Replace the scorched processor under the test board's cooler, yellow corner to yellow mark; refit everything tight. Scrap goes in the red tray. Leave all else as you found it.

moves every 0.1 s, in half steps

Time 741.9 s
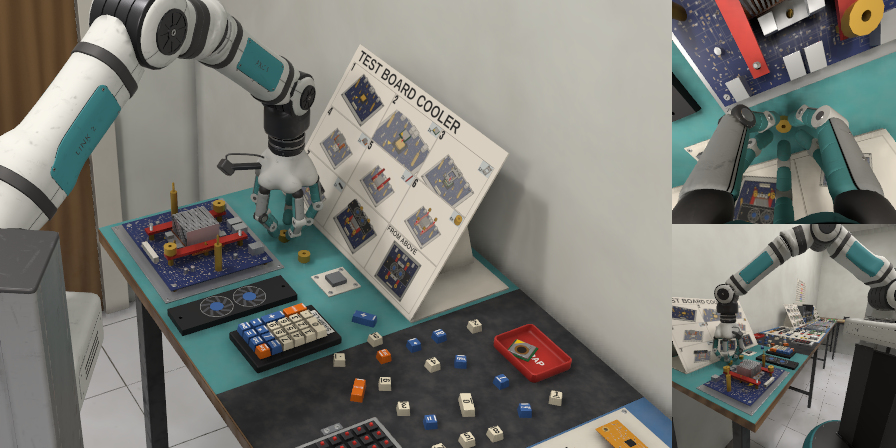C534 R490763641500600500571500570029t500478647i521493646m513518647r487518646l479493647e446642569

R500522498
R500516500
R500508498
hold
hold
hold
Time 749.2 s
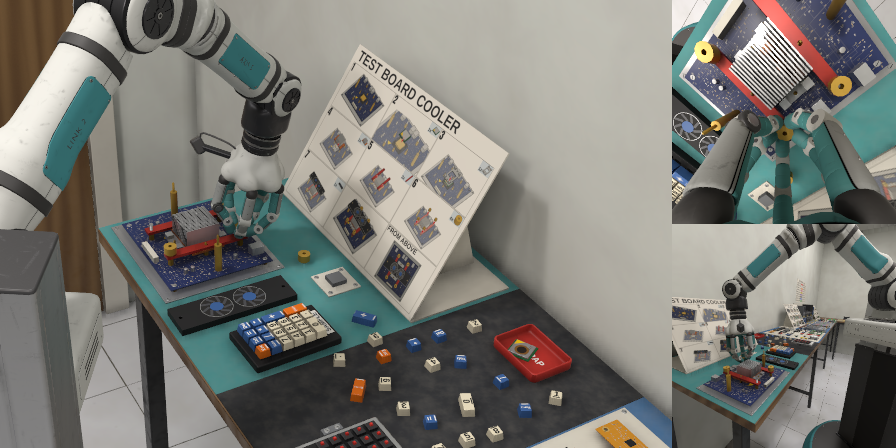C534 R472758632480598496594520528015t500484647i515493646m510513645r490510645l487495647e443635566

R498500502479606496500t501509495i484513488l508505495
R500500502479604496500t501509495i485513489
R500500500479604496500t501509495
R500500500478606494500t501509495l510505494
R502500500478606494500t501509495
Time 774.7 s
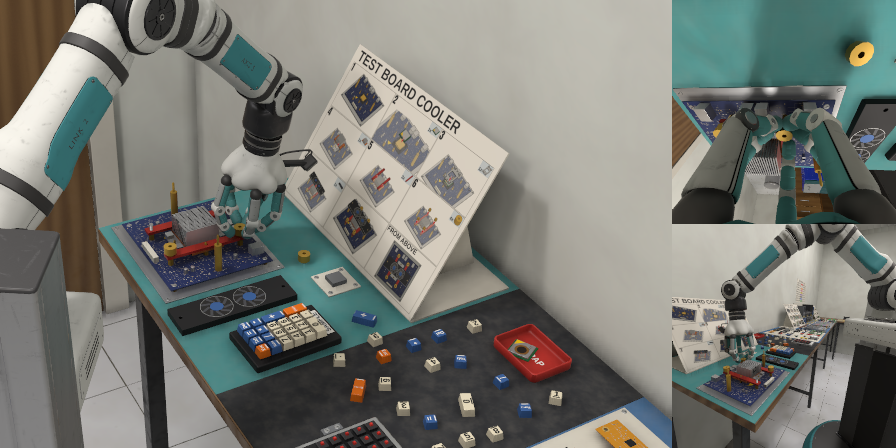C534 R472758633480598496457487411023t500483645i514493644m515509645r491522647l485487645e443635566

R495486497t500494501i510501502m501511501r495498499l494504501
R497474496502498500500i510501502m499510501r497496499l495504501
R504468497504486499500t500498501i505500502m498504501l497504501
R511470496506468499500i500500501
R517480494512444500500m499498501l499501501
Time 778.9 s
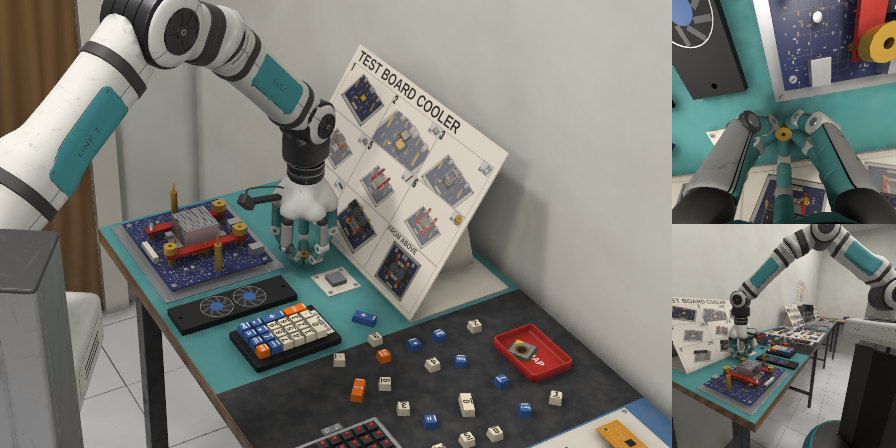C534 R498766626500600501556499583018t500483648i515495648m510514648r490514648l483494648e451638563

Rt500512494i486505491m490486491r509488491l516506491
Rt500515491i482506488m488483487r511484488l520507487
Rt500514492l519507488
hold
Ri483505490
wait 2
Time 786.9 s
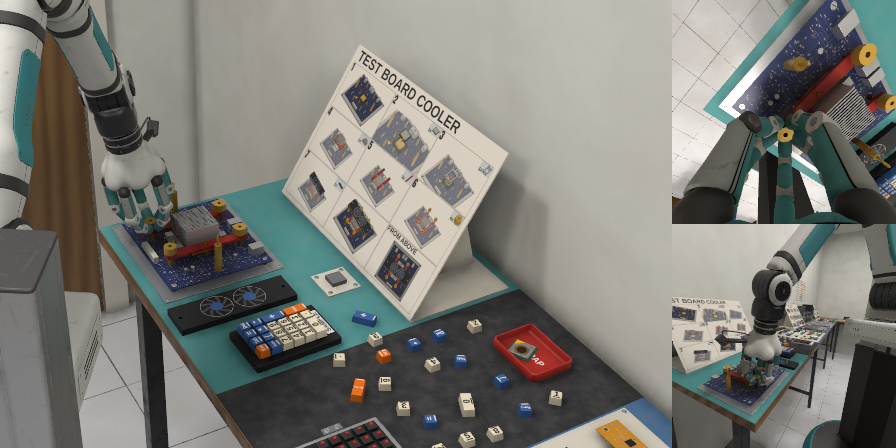C534 R434758634520598505537497407015t500486646i515495647m510513648r492514646l486495646e414622563

R502496498t500499500i499500500m500499500r500499500l501500500
R502494498i501500500m500501500r500501500l499500500
R502494498500496498500m500501499
R502492498496478499500t500500499i500500499m500501499r499500499l500500499
R502490498489454498500t500499499i501500499m501501499r499501499l500500499
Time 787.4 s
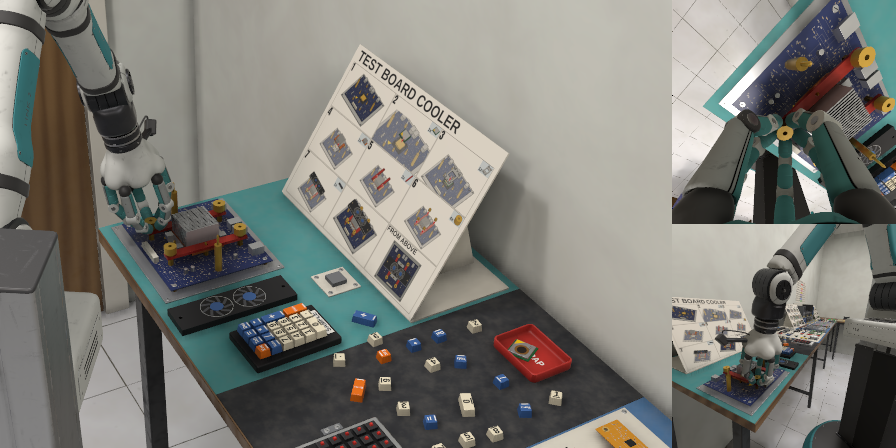C534 R434757634520598505543495410019t500483647i517494648m511515648r491515646l484494647e414621562

R502492498485426497500t500495499i504499499m503504499r497504499l496499499
R502496500481406496500t500495499m503503499r497504500l495499499
R502498498479398496500t500496500m502502500r497502501l495499500
R502500498479398496500t500499501l498500501
R502500498479398496500m499500500r500499501l500500501
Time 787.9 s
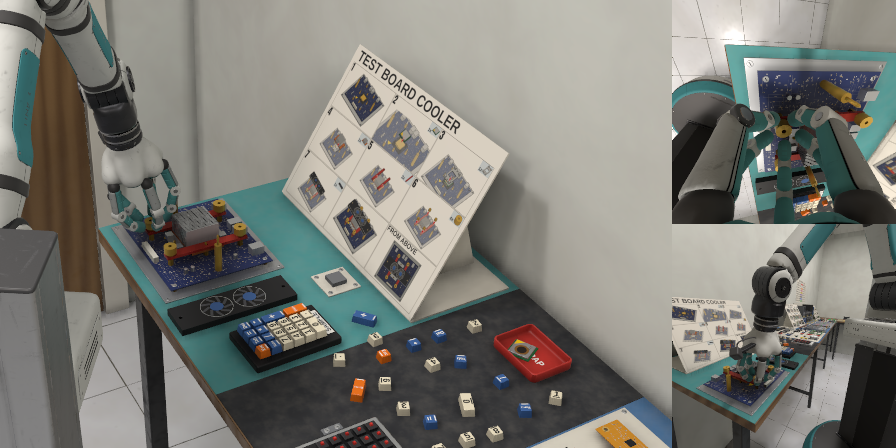C534 R434756634520598504591483463028t500478646i520493646m513518647r487519646l479493646e414621562

R500498498478396494500r500499500
R500498500478396494500
R502498498479396496500
R502498498479398496500
R502498498479398496500
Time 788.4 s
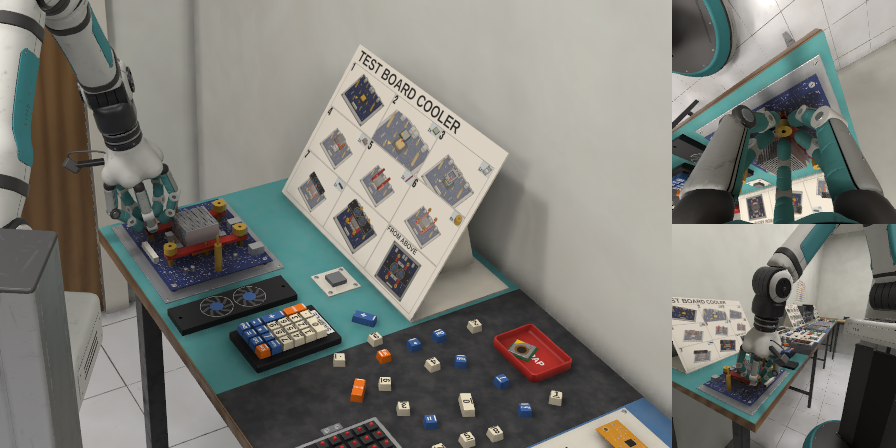C534 R434757634520598505575481563027t500478647i521493647m513518647r487518646l480493646e414621562

R500498500479396496500
R502498500478396494500
R502498498478396494500
R502500498479398496500
R502500498479398496500
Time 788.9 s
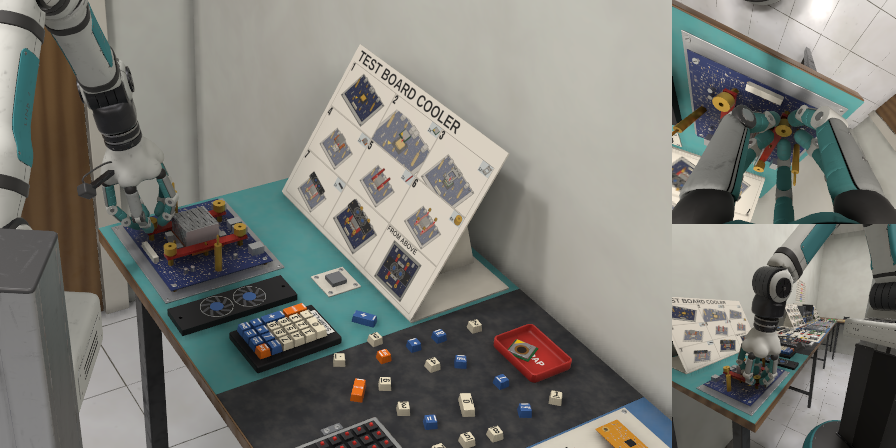C534 R434757634520598505490497599027t500478647i521493647m513518647r487518646l480493646e414621562

R502498498478396494500
R500498498478396494500
R500498498479396496500
R502498498479398496500
R502498498478398494500
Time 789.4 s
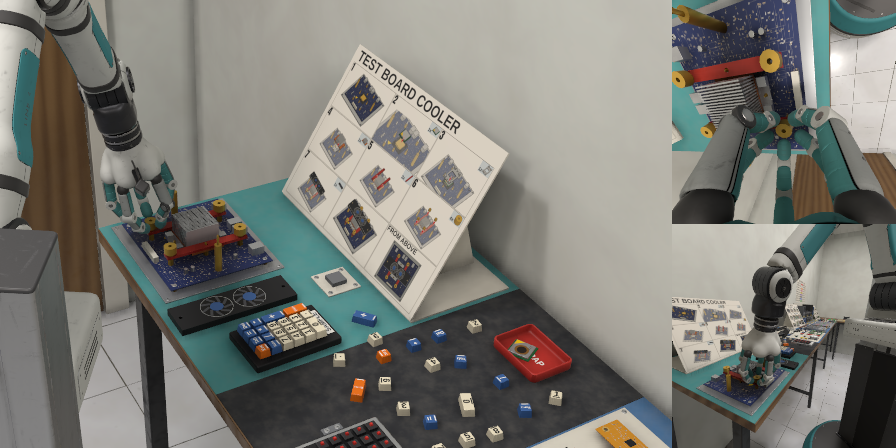C534 R434757634520598505414515549027t500478647i521493647m513518647r487518646l480493646e414621562

R502498498478396494500
R500498498479396496500
R502498498479396496500
R502498500478396494500
R502498500478398494500
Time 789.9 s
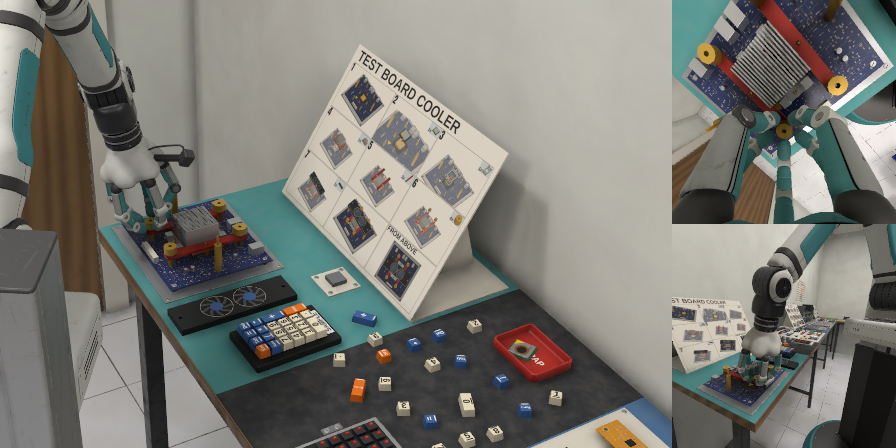C534 R434757634520598505413520455027t500478647i521493647m513518647r487518646l480493646e414621562

R500500498479400496500
R502502498483416497500
R502504498487436497500
R502502498493464497500
hold
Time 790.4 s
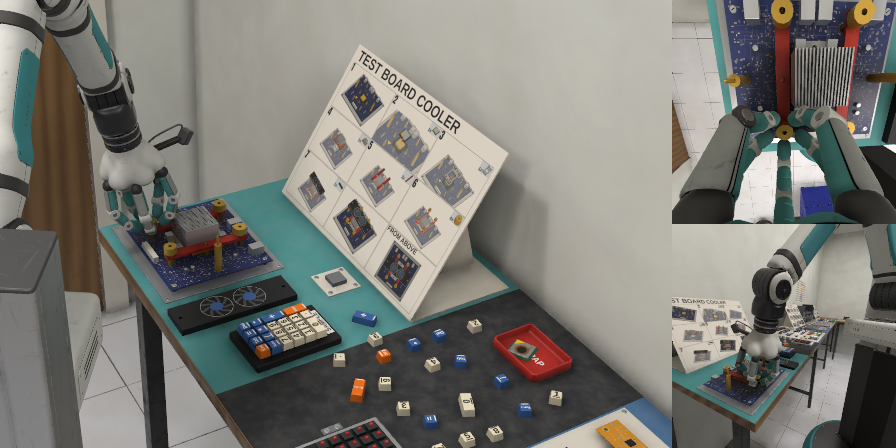C534 R434757634521598505461513409027t500478647i521493647m513518647r487518646l480493646e414622562

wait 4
R502500498
hold
hold
hold
R502500498t500504500i497501500m498496500r502498500l503501500
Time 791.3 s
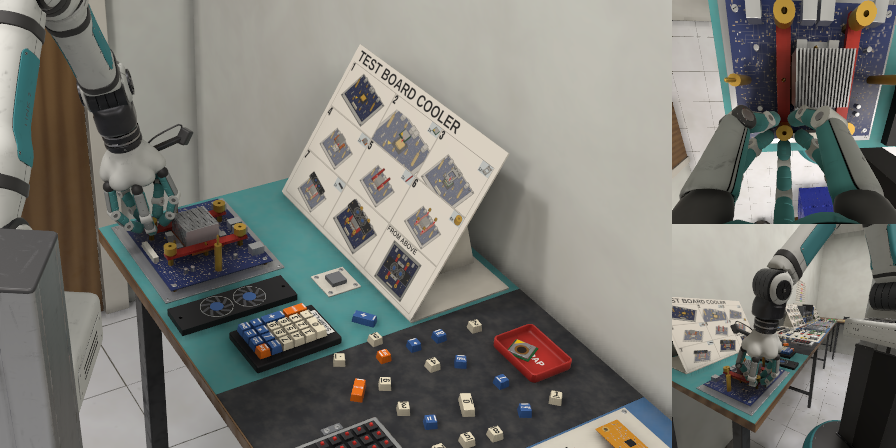C534 R434758634521598505461513409027t500479647i521493647m513518647r487517646l480494646e414621562

R502502498t500505500i495502500m497495500r503496500l504501500
R502502500500502500500t500505500m497495500l505501500
R502500500t500505500i495502500m496495500r503496500l505501500
Rt500501500i495502500m499499499r500499500l505502500
R502500498500504502500t500502499i498501499m498497498r501498499l502501499
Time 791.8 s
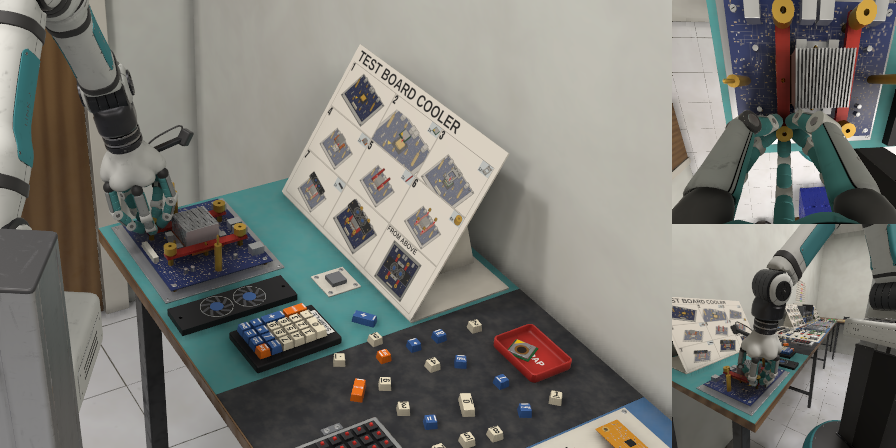C534 R434758634521598505460513409019t500483648i516495648m510514648r489515647l484495648e414622563

R502500498504522501500t500507496i492503495m494491494r505492495l508503495
R502500498511546502500t500512493i486505490m489486490r509487491l514504490
R500498498515572503500t500514492i483506489m487483488r511484489l518505488
R500498498519592504500m487485489
R500498498521602504500l517505490
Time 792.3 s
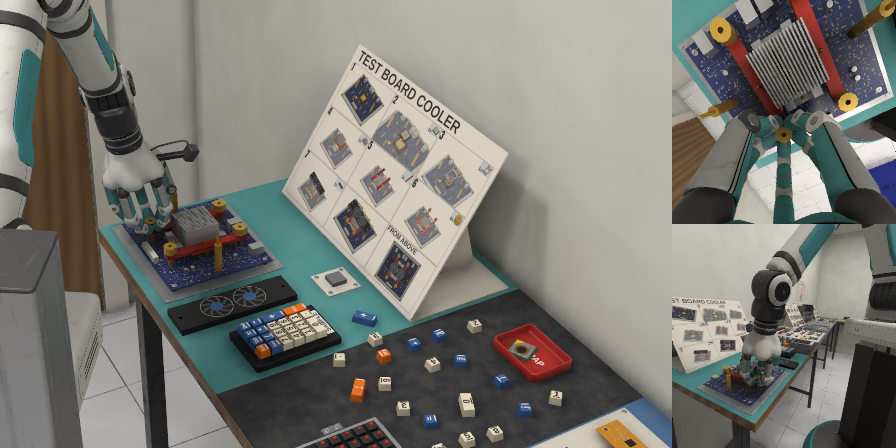C534 R434758634520598504422519441015t500485647i514495646m510512646r491513646l485495646e414622563

R500496500523604503500r510486490l517504490
R500498500523604503500
R500498500524602505500
R502496500524602505500i485507491m487487490l518504489
R502496500523604503500
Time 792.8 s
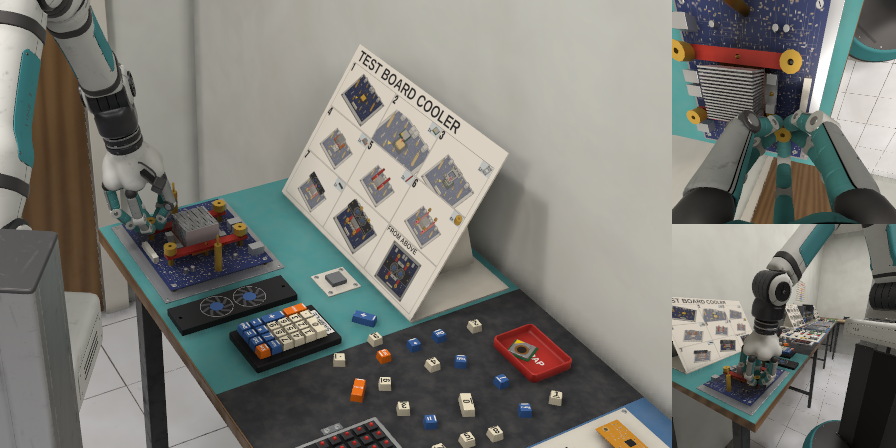C534 R434758634520598504411516542015t500485647i513495645m510511646r490513646l484495647e414622563

R502498500523604503500
R502498502523604503500i487506492m487488490l520504488
R502498502523604503500
R502498502523604503500
R502498502523602503500
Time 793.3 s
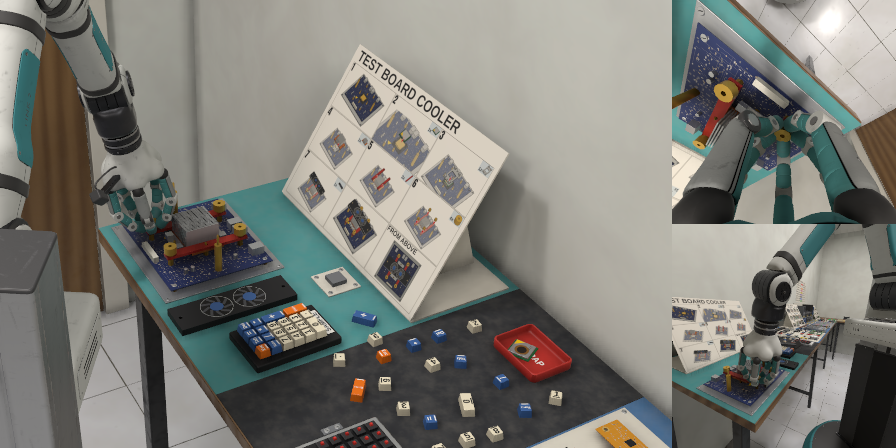C534 R434758634520598504484499599015t500485646i513495645m509512646r490513647l484495647e414622563

R504498499523602503500
R504498499523604503500i488505494r512485489l521504487
R504498499523604503500
R504498499523604503500
R504498499523604503500m487487490r512484487l521503487
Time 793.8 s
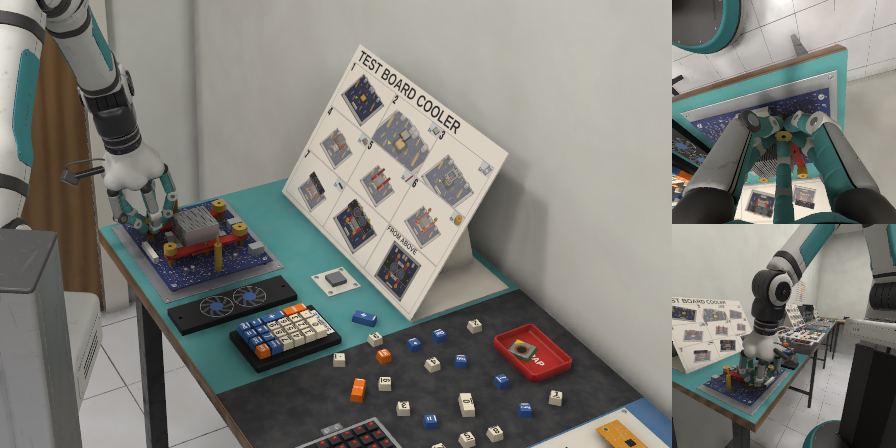C534 R434758634520598504571483569015t500486646i513496645m509513647r490514647l484496646e414622563

R504498499523604503500
R504498499523602503500
R504498499523602503500t499511494m486487488r512483487l520503488
R504498497523604503500
R504498497521604504500
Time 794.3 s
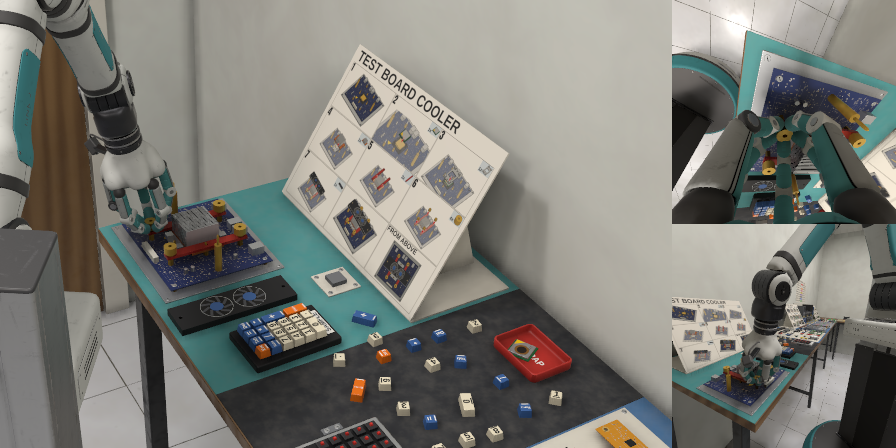C534 R434758634520598504596481479016t500486646i514496646m509513647r490514647l485496646e414622563

R504498497521604504500
R504498497523604503500t499511494i485504491m485486488r512484488l518503489
R504498497521600504500
R504498497517584503500t499511494m486485488r513486489l517505490
R502498498513564501500
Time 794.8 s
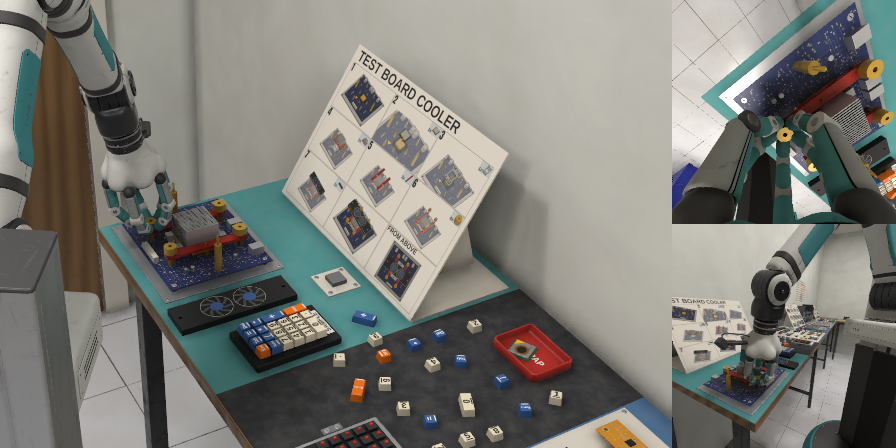C534 R434758634520598504546495411015t500485646i515497647m509514647r490512646l486494645e414622563

R502498498508536500500i484503490l516506490
Rt499510495i486502492m488487490r511489491l513505492
Rt499508496i489501494m489489492r510491493l511505494
Rt499510495i486502492m488488490r511490492l512505493
Rt500506497i491501495m492492494r507493495l508504496
Rt500502499i497501499m497497498r502497499l503501499
R502496498t500500499i500501500m500501500r499500500l500499500
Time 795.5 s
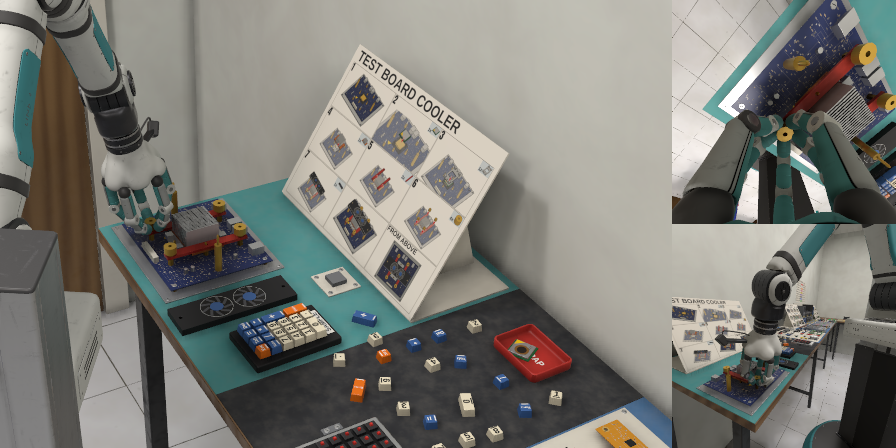C534 R434758634520598504537497407017t500484647i516496647m510514648r490513646l485494646e414622563

R502494498t500499500i501500500
R502492500500496498500m500501499r500501499l499500499
R502492500496478499500t500500499i501499499r500501499
R502492498489452498500t500498499i503499499m502502499r499502499l498500499
R502494498485426497500t500497500m503503500r498503500l497499500
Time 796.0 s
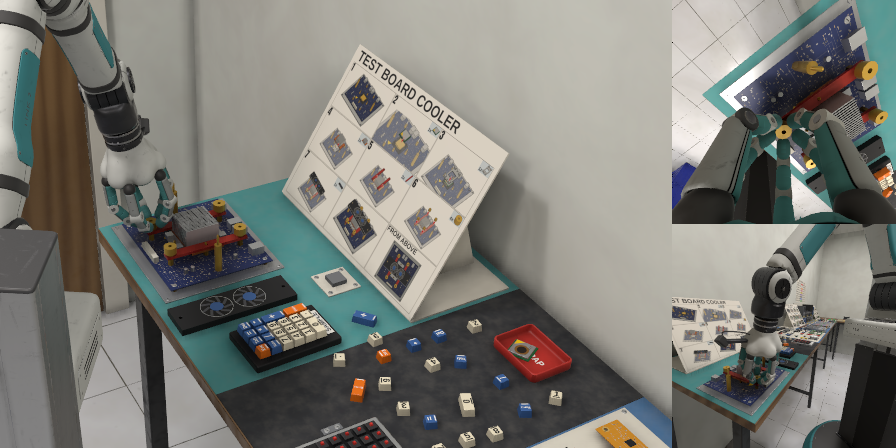C534 R434757634520598504558492419021t500482646i519495646m511516647r488515645l483493645e414621562

R502496498481408496500m502502500l497499500
R502498498479400496500t500498500i502499500m501502500r500501500l498500500
R502498498479396496500m501501500r501500500l499500500
R502498498479396496500t500499500r501500501l499501501
R502498498478396494500i500499500r500500501
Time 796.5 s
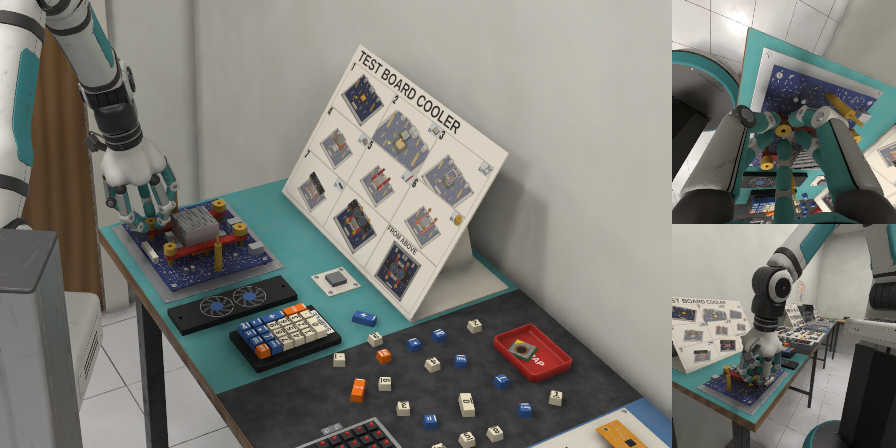C534 R435756634520598505598480501027t500479646i521494646m513518647r488517646l480493646e414621562

R500500498478396494500m500499500
R500500498479398496500
R502498498479398496500
R502498500479396496500
R502498498479396496500
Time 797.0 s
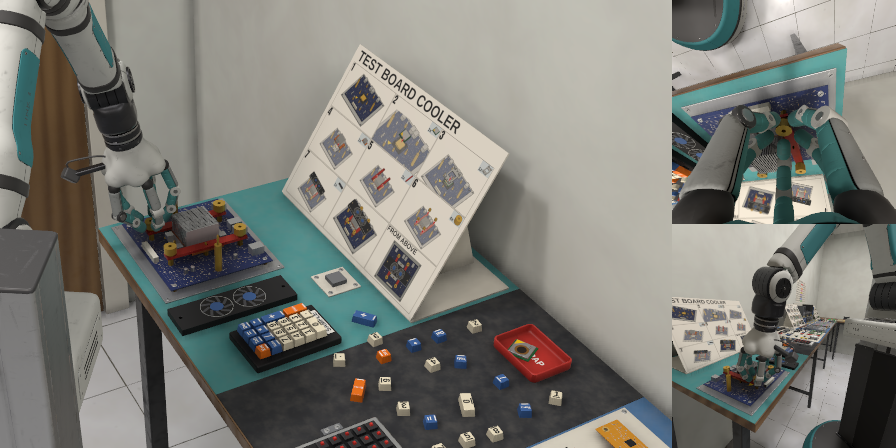C534 R434757634520598505554485583026t500479646i521493646m513517647r487517647l480493646e414621562

R502498498478398494500
R502498498478398494500
R500498500477396497500
R502498500477396497500
R502498498479396496500
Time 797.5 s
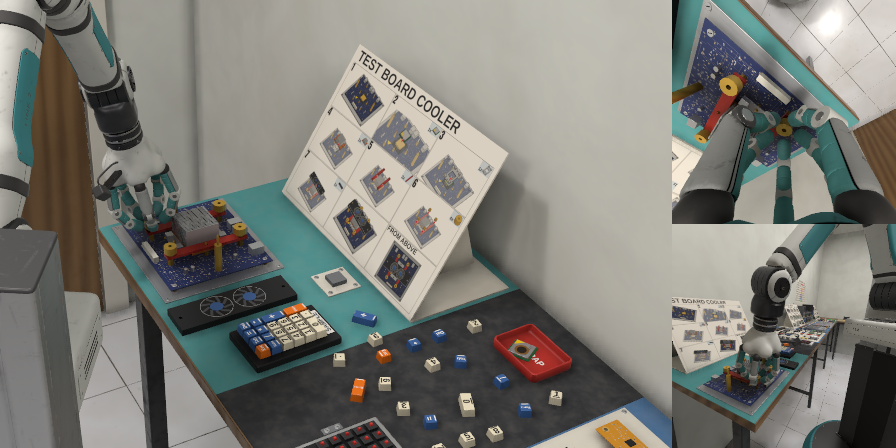C534 R434757634520598504472502596026t500479646i521493646m513517647r487517647l480493646e414621562

R501500496479396496500
R502498498478398494500
R502498500478398494500
R500498498479396496500
R500500498479396496500
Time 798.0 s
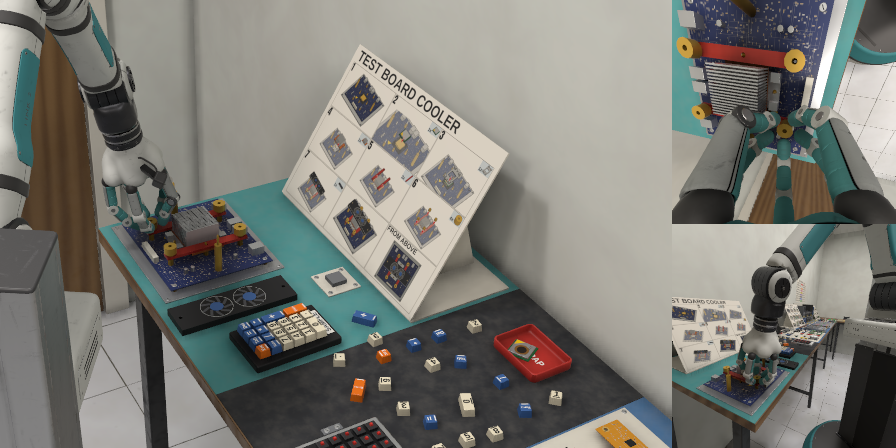C534 R434757634520598504404519521026t500479646i521493646m513517647r487517647l480493646e414621562

R502498498479396496500
R502498498479396496500
R502498498479398496500
R502498498479398496500
R500498498481400496500
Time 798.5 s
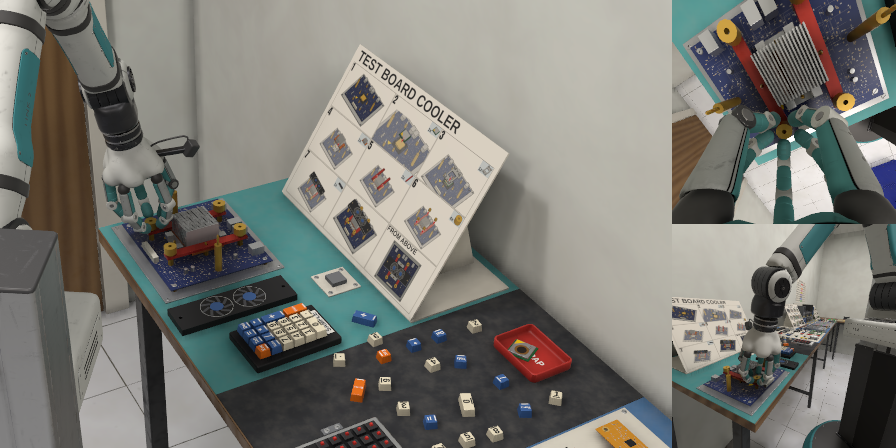C534 R434757634520598504429517432026t500479646i521493646m513517647r487517647l480493646e414621562

R502502498483414495500
R502504498487436497500
R502502500494466499500
R500500500498488500500
R500498498
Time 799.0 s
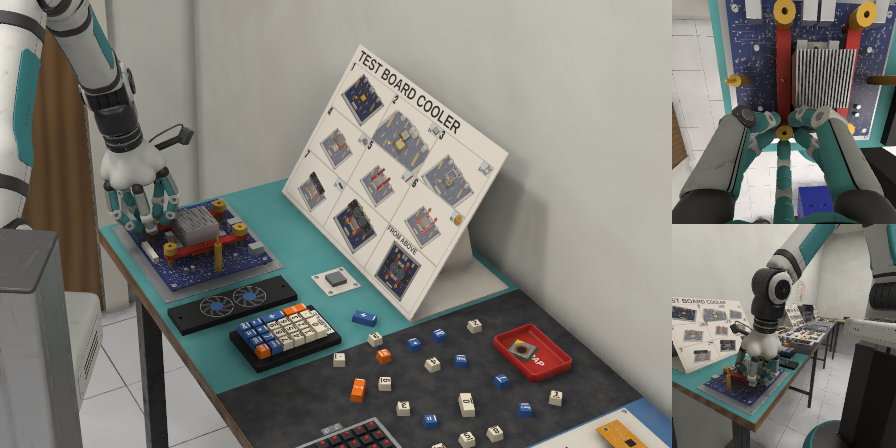C534 R434757634520598504462512408026t500479646i521493646m513517647r487517647l480493646e414622562

hold
R502498498t500501500i499500500m498498500r501499500l501500500
R502502498t500504500i496501500m497496500r503496500l504501500
R502506498m497495500
R502504498500502500500t500504500i496502500m496495500r503496500l504502500
Rt500505500i496502500m498497499r503496500l504502500
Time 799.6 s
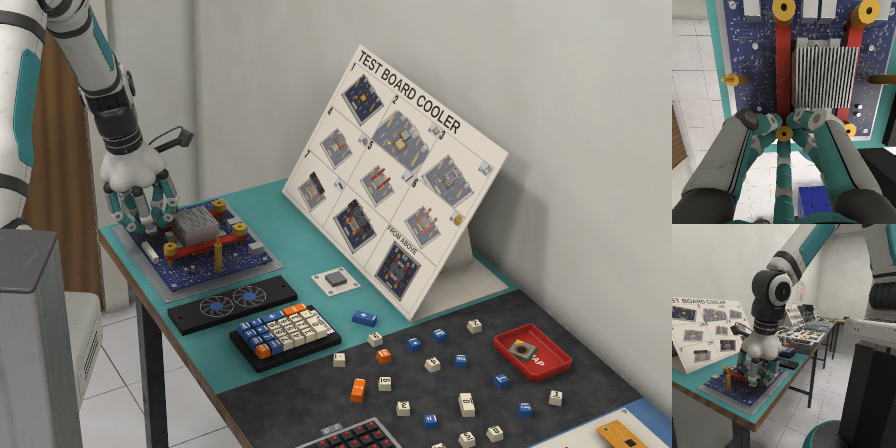C534 R434758634520598504461512409019t500482646i518494646m510514647r490514647l483494646e414622563

Rt500499500i495502500m499500499r500500499l499500500
R502500500502504500500t500502498i497501498m496495497r503496497l504501498
R502500500506524501500t500507495i490503494m492489493r507490493l510503494
R500498500511546502500t500512493i485505490m488483489r511485490l517505490
R502498500515572503500t500513493i483506489m488483488r511484489l518506489
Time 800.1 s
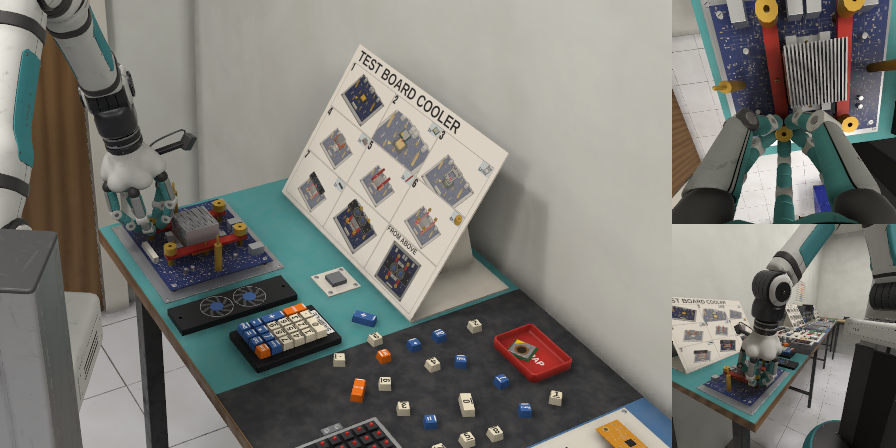C534 R434758634520598504446515417016t500484646i515494646m509512647r491513646l485495646e414622563

R502498500519592504500l517505490
R502496500521602504500i484507490
R502496500523604503500i485508490
R502498500523604503500m488485489r509484490
R502498500523604503500
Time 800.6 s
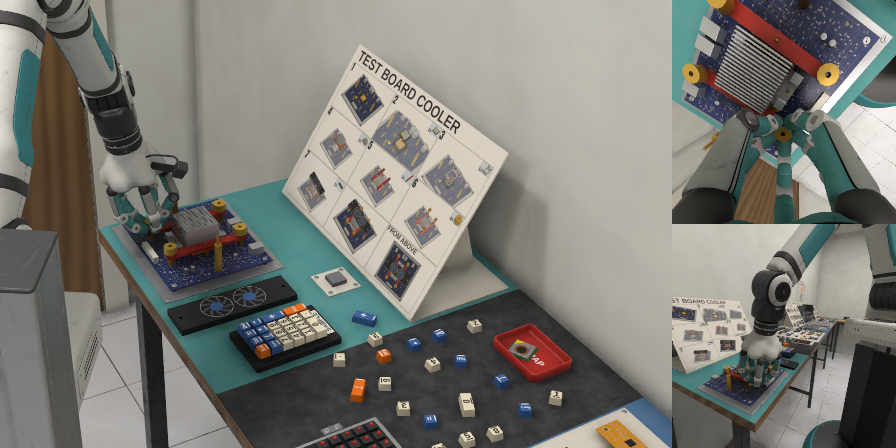C534 R434759634520598504402521495015t500484646i514494646m509512646r491513646l484495646e414622563

R502496500523604503500
R502496500523604503500
R502498500523604503500i487508491m489485490l519504488
R504498499523604503500
R504498499523602503500
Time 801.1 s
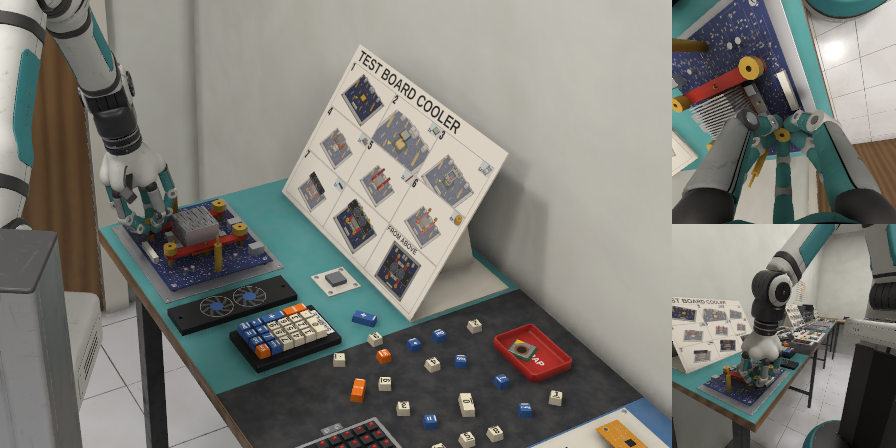C534 R434759634520598504440509580015t500484646i514495644m508512646r490512647l484495647e414622563

R504496499523604503500i488506493r511485488
R504498499523604503500
R504498499523604503500
R504498499523604503500i488505494r512484488l520505488
R504498499523604503500
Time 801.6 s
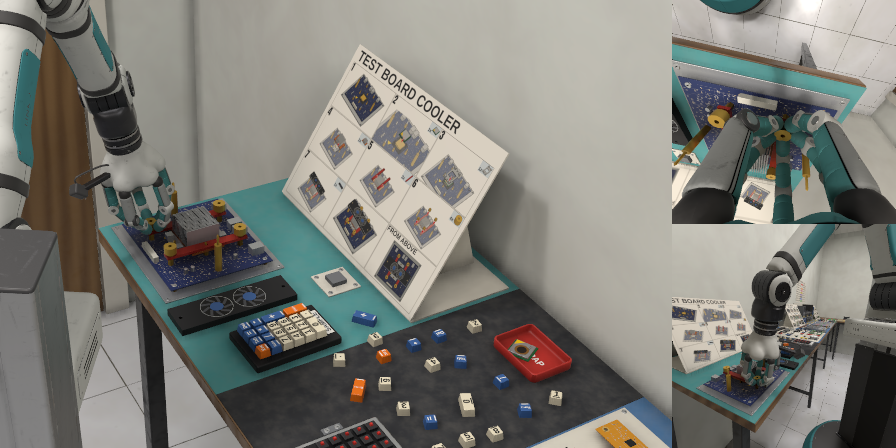C534 R434759634520598504530490595015t500485645i514496644m508513647r489512647l484495647e414622563

R504498499523604503500
R504498499521604504500
R504498499521604504500t499511495i488504494r513483487l519505488
R504498497523604503500
R502498498523604503500m488484488
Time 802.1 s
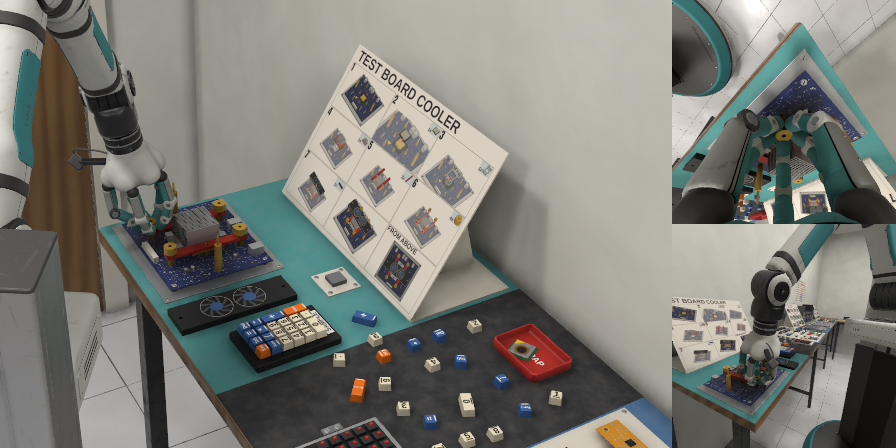C534 R434758634520598504594480527015t500485645i514496645m510513648r490513647l485496646e414622563

R502498498523604503500
R504498497523602503500i487504493m486484487
R502498498521602504500
R502498500521604504500
R502498500521602502500
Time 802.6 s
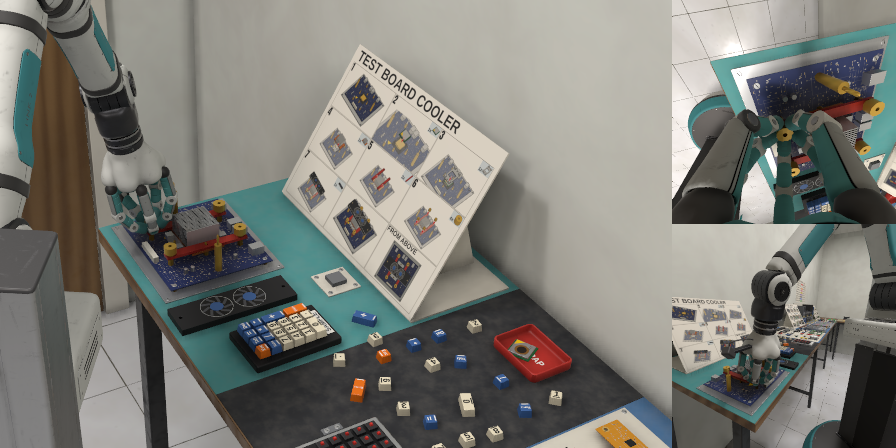C534 R434758634520598504576488436015t500485646i515495646m510512648r491513647l485496645e414622563

R502498498519584502500
R502498500515562501500t499511494i486506491m485484487r511484488l517503490
R502498500508536500500
hold
hold
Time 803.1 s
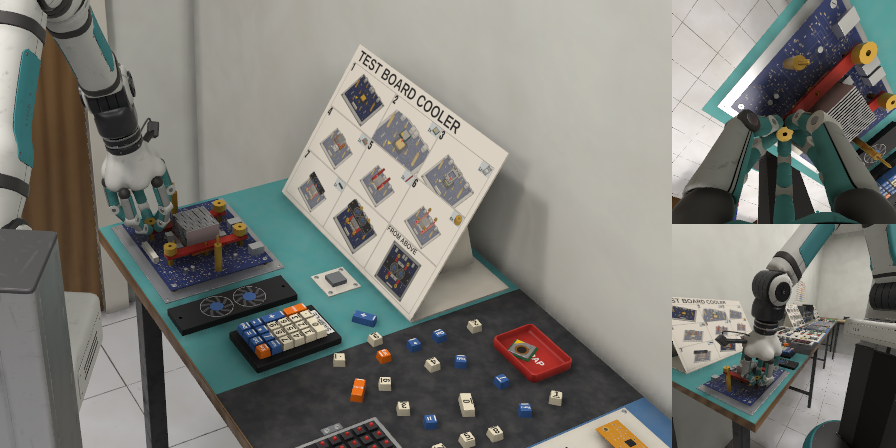C534 R434758634520598504536497407015t500484646i515495646m510512648r492512646l485496645e414622563

hold
Rt500506497i492503496m492492494r506492495l509501496
R502496500t500499500i499500500m500499500r500499500l501500500
R502494500i501500500m500501500r499500500l499500500
R502492500500496500500t500499500r500500499
R502492498496476499500i501500499m500500499r500500499l500500499
R502490498489452498500t500499499m501500499r500500499l500499499
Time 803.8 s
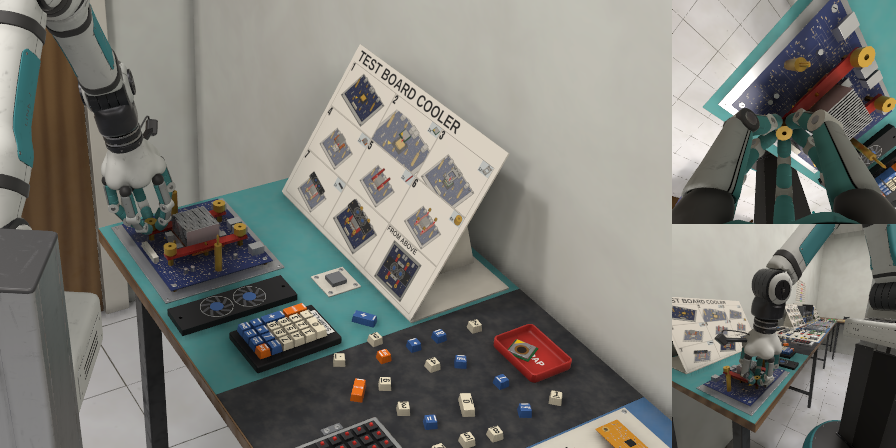C534 R434758634520598505539496408019t500483646i517495647m511514648r490515647l483496646e414622562

R502492498485426495500t500496500i504499500m503503499r499502499l498499499
R502496498481408496500i503499500m502503500r499503499l497499499
R502500498479398496500t500498500
R502500498479396496500m501502500r499502500l499499500
R502500498479396496500l500499501
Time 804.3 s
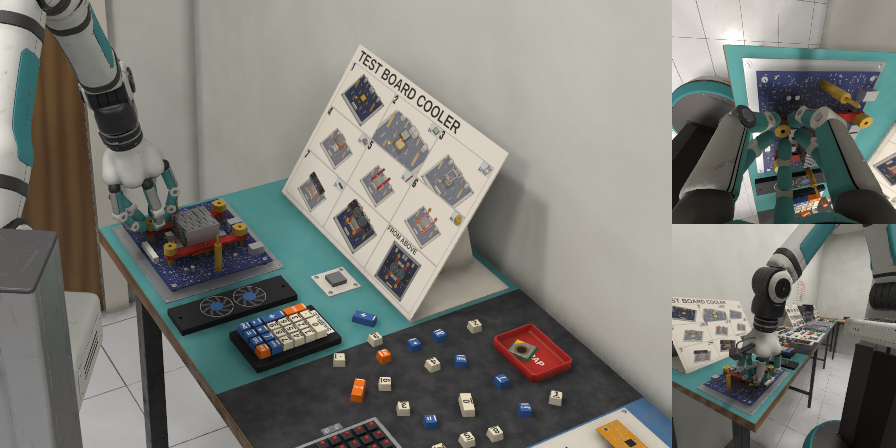C534 R434757634520598505594482472026t500479646i520494646m513517648r489517646l480495645e414621562

R500498498478398494500t500499500i501500500m500501499
R500498498478398494500l500499501
R502498498479396496500r499500501
R502498498477396497500l499500501
R502498498479396496500
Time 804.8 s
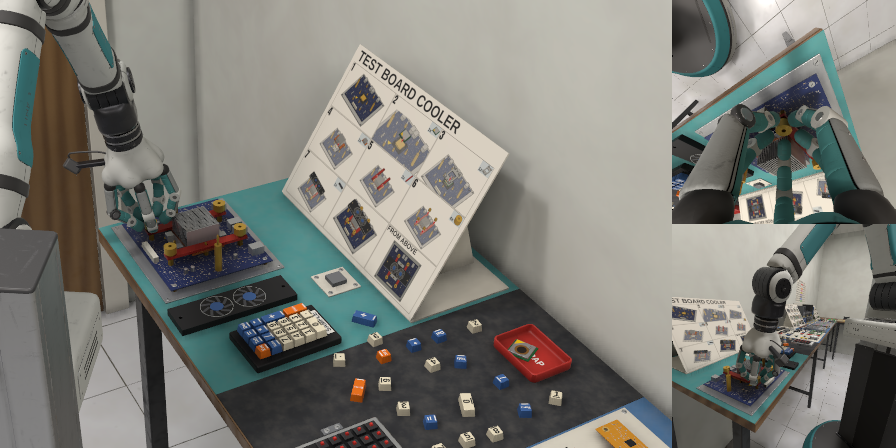C534 R434757634520598504575481563028t500478646i520494646m513517647r487518647l480493646e414621562

R500498498479396496500
R502498498478398494500
R502498500478398494500
R502500500479396496500
R502500498479396496500
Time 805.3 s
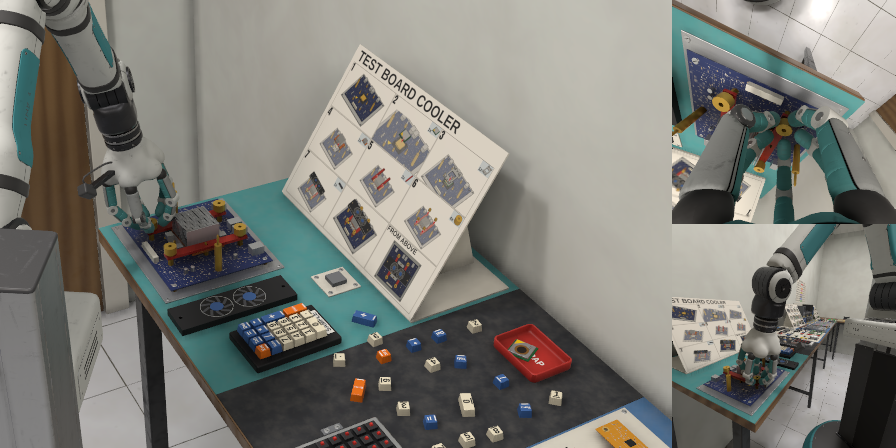C534 R434757634521598505500495600028t500478646i521494646m513517647r487518647l479493647e414621562

R502498498478398494500
R500498498478398494500
R500498498479396496500
R502498498479396496500
R502498498479396496500
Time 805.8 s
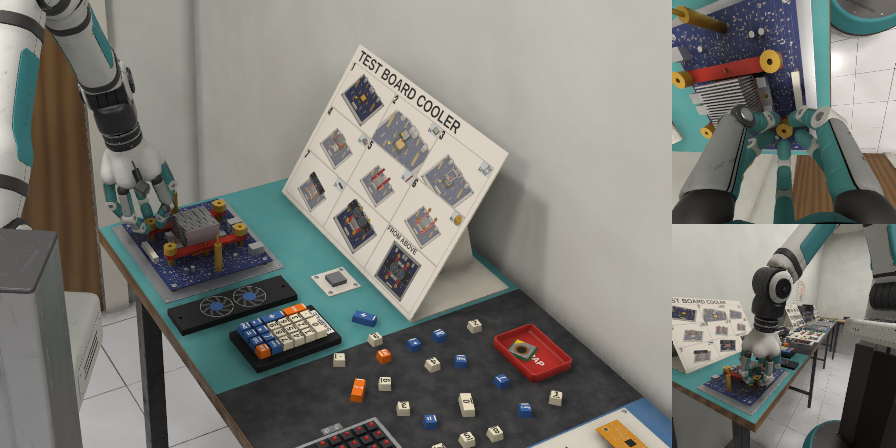C534 R434757634520598505414515548028t500478646i521494646m513517647r487518647l479494647e414621562

R502498498478396494500
R502498498478398494500
R500498498478398494500
R500498500479396496500
R502498498479396496500
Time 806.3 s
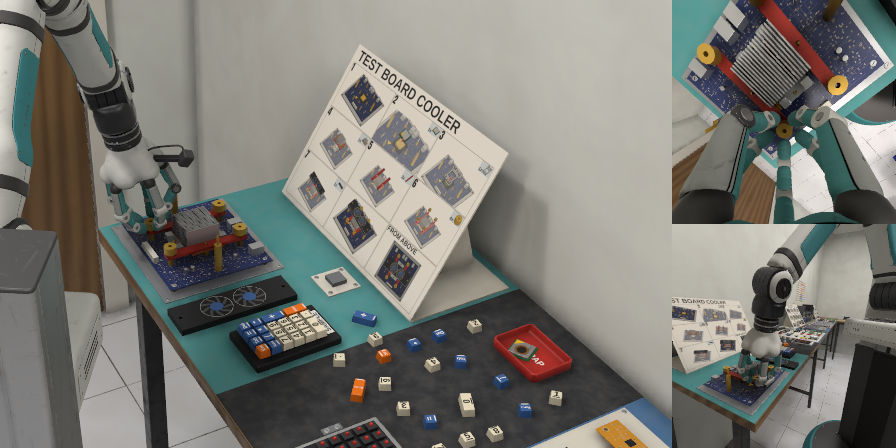C534 R434757634520598505413520455028t500478646i521494646m513517647r487518647l479494647e414621562

R504500497479400496500
R502502498483416495500
R500504500487436497500
R500502498492464500500
R502500498498488500500
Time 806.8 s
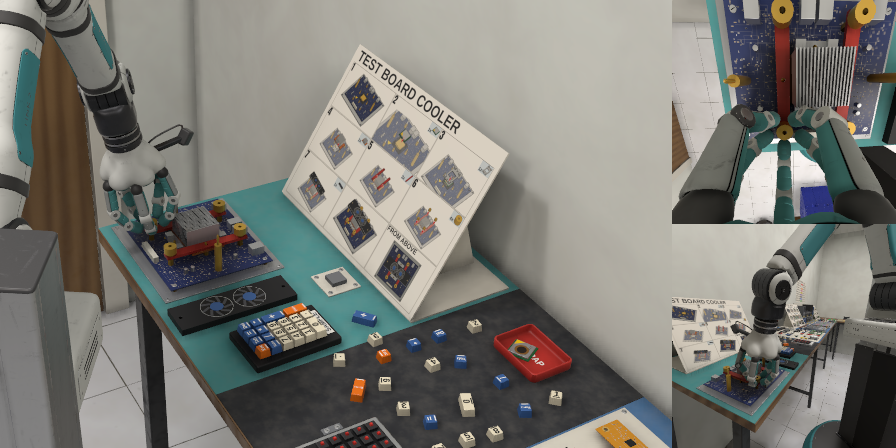C534 R434758634521598504460513409028t500478646i521494646m513517647r487518647l479494647e414622562

hold
hold
R502502500t500501500i499500500m499499500r501498500l502500500
R502504500t500504500i496501500m497496500r503495500l505501500
R502504498500502500500
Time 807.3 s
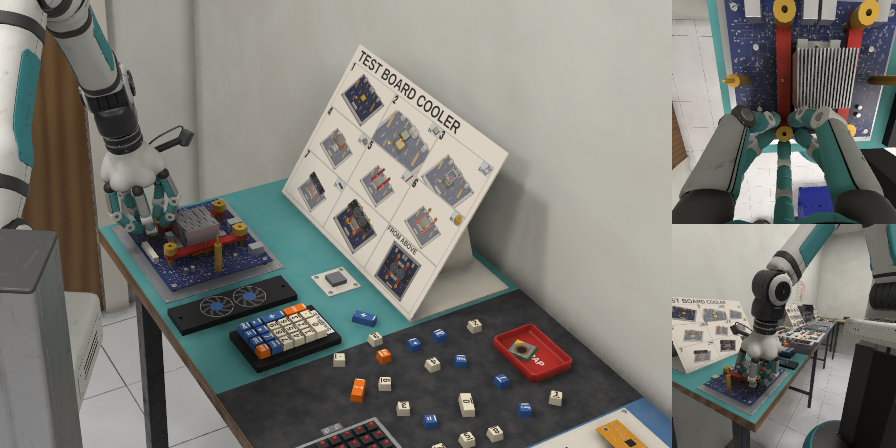C534 R434758634520598505461512409025t500480646i520494646m512517647r488516647l481494647e414622563

R500500498t500504500i496501500m497496500r504495499l506502499
Rt500504500i495501500m497496500r501499499l506502499
R502498498502504500500t500504500i499500500m498498500l501501500
R502498498504524501500t500502498i495501497m496496497r504495497l504502497
R502498498509546502500t500506496i489504493m492490493r508488493l511504493
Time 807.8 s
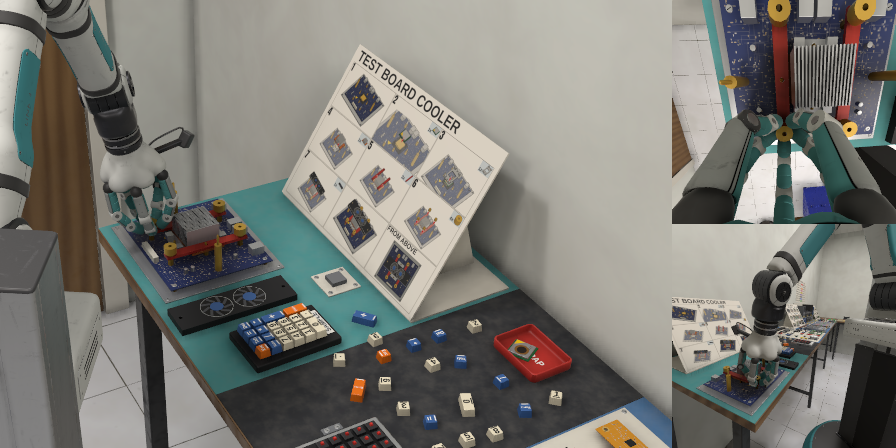C534 R434758634521598505458513410019t500483647i517494647m510514648r489515647l484495647e414622563

R502500498515572503500t500511493i483506490m489485489r512483489l518505489
R502498500521592504500t500512493i483506490m488485489l518505489
R502496500523600503500i484506490m488487489
R502496500521602504500r510486490
R502498500522604506500
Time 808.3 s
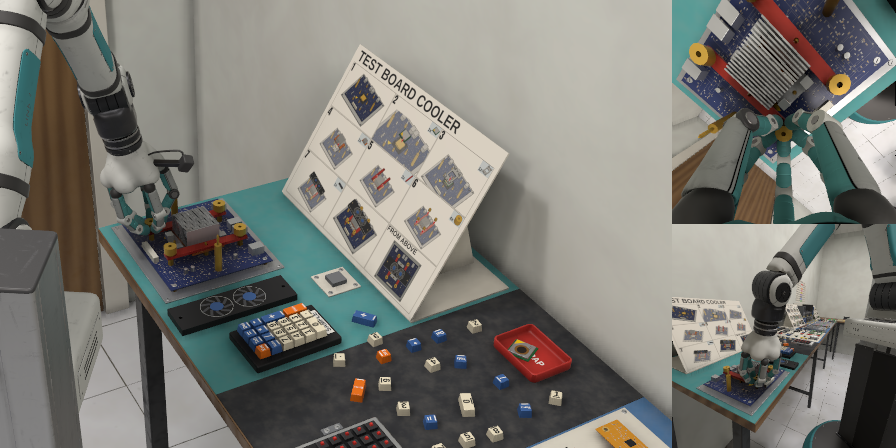C534 R434759634520598504405521475015t500484646i515495646m510512646r491512646l486495646e414622563

R502496500523604503500m489488490
R502496498523604503500
R502496498523604503500
R502496500523604503500
R502496500523604503500i486505492m489488491r511485489l519505488
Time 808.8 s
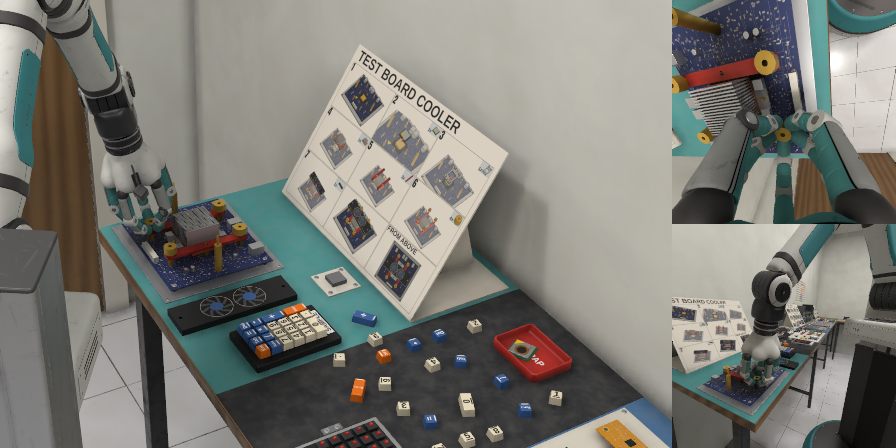C534 R434759634520598504426513566015t500484646i514495645m510512645r491513647l485495647e414622563

R502498500523602503500
R502498500524602505500
R502498500524604505500
R502496500523604503500
R502498500521604504500
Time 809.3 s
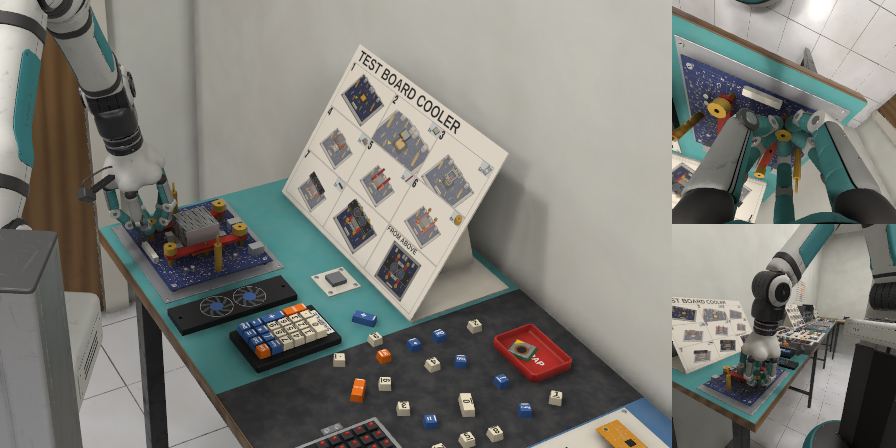C534 R434759634520598504512493599015t500485645i515496645m509513646r491513647l485495647e414622563

R502498500523604503500i486504493m489487491r510483488l519506488
R502498500523604503500
R502498500523602503500
R502498500523604503500
R502498500523604503500
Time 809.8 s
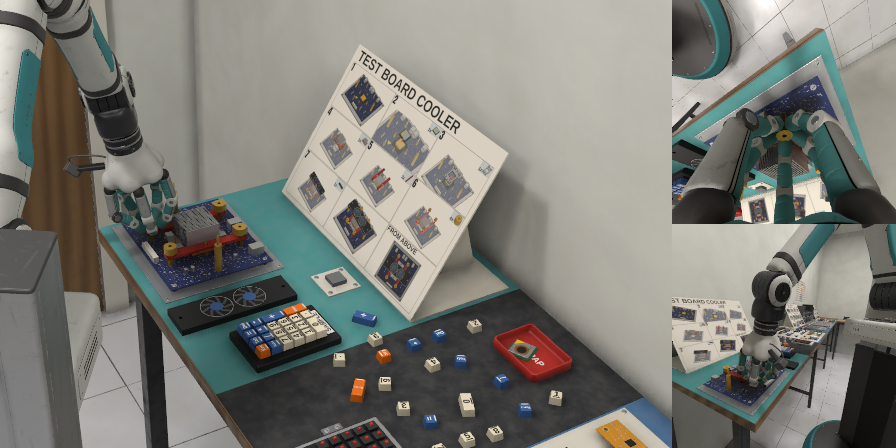C534 R434759634520598504587480545015t500485645i514495645m511512647r492514647l485497646e414622563

R502498500523604503500t500509495m486488489r509481488l519503488
R502498500523604503500i488508493m484490489r508481488l520499488
R502498500521604504500i489510493m483491489r506480488l520497489
R502498500521604504500i490511493m482491489l521495489
R502498500523604503500t500510495i490513493r504479488l521493489
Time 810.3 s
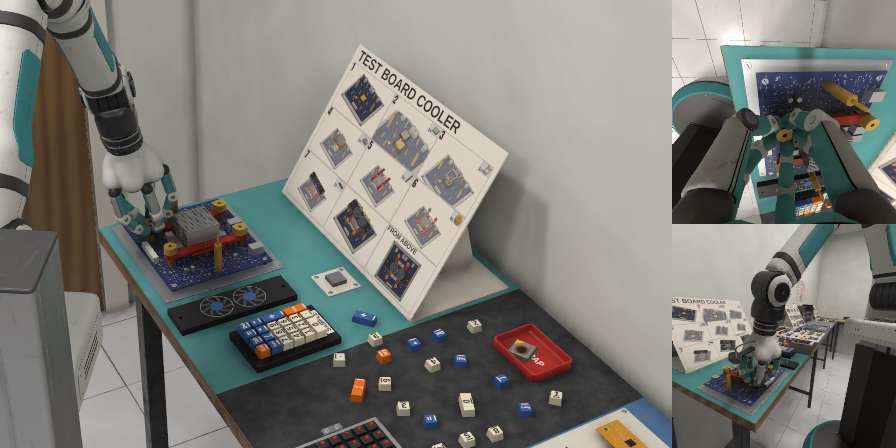C534 R434759634520598504586484452015t500485645i513491645m512510646r494514646l485501645e414622563

R502498500523602503500i491514493m481492489l521492489
R502498500519586504500i492517493r501478489l522491489
R500498498515566503500
R500498498508538500500i491515492m481494490r499477489l523491488
Ri489516491m484491490
